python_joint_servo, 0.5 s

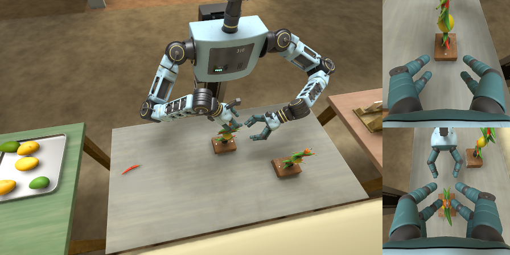R joints 39 35 -28 128 85 -93 71, 380 -41 1089, 2 67 -74, 100 -4 0, 32, tips 19 -24 131, 19 24 131, -19 15 130, -19 -14 129. L joints 39 61 -55 122 101 -55 41, 380 68 975, -2 -77 -64, -100 2 0, 60, tips 18 38 131, 19 -38 131, -19 -38 131, -19 38 131. Torso joints 733. Base. Camera 746 -299 1719, -51 10 -86, 19 98 0
right.servo_j([0.683, 0.606, -0.485, 2.225, 1.479, -1.619, 1.231])
right.gripper.move(0.032)
right.move_thumb(0.019, -0.024, 0.131)
right.move_index(0.019, 0.024, 0.131)
right.move_middle(-0.019, 0.015, 0.130)
right.move_ring(-0.019, -0.014, 0.129)
left.servo_j([0.686, 1.068, -0.952, 2.133, 1.764, -0.953, 0.710])
left.gripper.move(0.060)
left.move_thumb(0.018, 0.038, 0.131)
left.move_index(0.019, -0.038, 0.131)
left.move_middle(-0.019, -0.038, 0.131)
left.move_ring(-0.019, 0.038, 0.131)
torso.move(0.733)
base.move(0.000, 0.000, 0.000)

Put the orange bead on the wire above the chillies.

right.servo_j([0.649, 0.619, -0.489, 2.240, 1.452, -1.596, 1.230])
right.move_middle(-0.019, 0.011, 0.128)
right.move_ring(-0.019, -0.009, 0.128)
left.move_middle(-0.019, -0.039, 0.132)
